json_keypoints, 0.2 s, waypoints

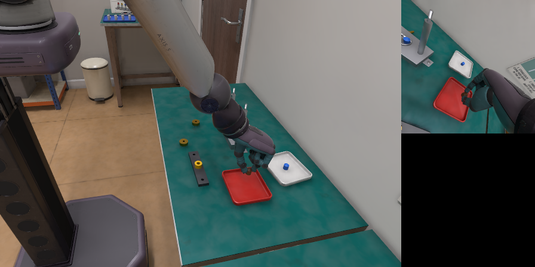R 542 -283 67, 0 -9 -100, 100 0 0, 2, tips 15 35 124, 16 59 126, 6 44 65, -10 42 58, -22 41 52. Base. Camera 306 -677 485, 21 78 -59, 97 -23 5
{"arm": {"points": [542.4, -272.4, 186.1, 531.4, -282.6, 66.6, 553.3, -282.6, 66.6], "thumb": [15.2, 34.6, 124.1], "index": [15.7, 58.8, 125.8], "middle": [6.4, 44.2, 65.0], "ring": [-9.7, 41.6, 57.5], "little": [-21.7, 41.2, 51.8]}, "base": [0.0, 0.0, 0.000]}

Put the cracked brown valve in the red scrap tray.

{"arm": {"points": [542.3, -272.5, 174.3, 532.1, -282.9, 54.8, 552.3, -282.9, 54.8], "thumb": [16.1, 41.8, 122.1], "index": [16.8, 51.6, 123.2], "middle": [6.4, 44.1, 65.0], "ring": [-9.8, 41.0, 58.1], "little": [-21.2, 40.4, 52.3]}, "base": [0.0, 0.1, 0.000]}
